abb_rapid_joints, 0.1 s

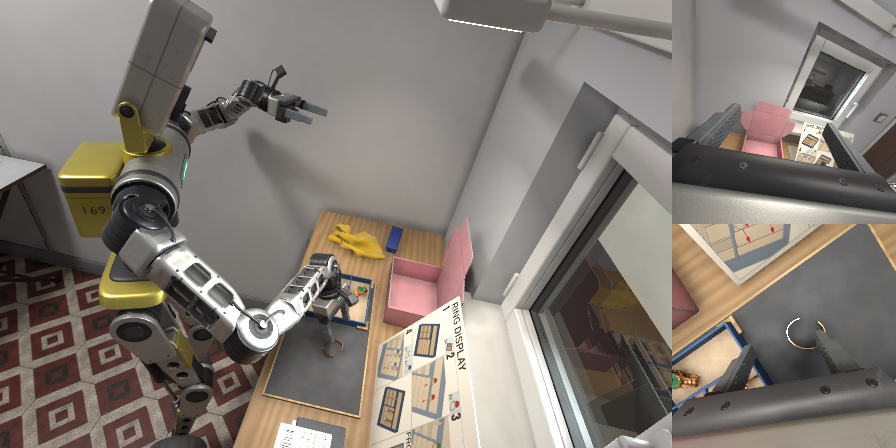R joints 55 38 -76 93 42 -86 -82, 493 -220 67, 26 -23 -94, -68 -74 0, 80. L joints 63 64 -31 138 52 -53 -127, 448 148 530, 85 -52 -7, -51 -85 14, 110. Torso joints 467. Base. Camera 253 -822 903, 24 77 -60, 97 -21 12
T_ROB_R: MoveAbsJ [55.3,37.9,-75.9,93.5,42.1,-86.0,-81.8], vmax, fine, tool0;
T_ROB_R: g_MoveTo 80.1;
T_ROB_L: MoveAbsJ [62.9,63.8,-31.3,137.8,52.5,-52.8,-126.9], vmax, fine, tool0;
T_ROB_L: g_MoveTo 110.0;
Set_torso [466.6];
Set_base [0.0,0.0,0.0];

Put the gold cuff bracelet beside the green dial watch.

T_ROB_R: MoveAbsJ [53.2,40.3,-75.0,94.6,41.6,-87.7,-75.8], vmax, fine, tool0;
Set_base [-0.2,-0.1,0.0];
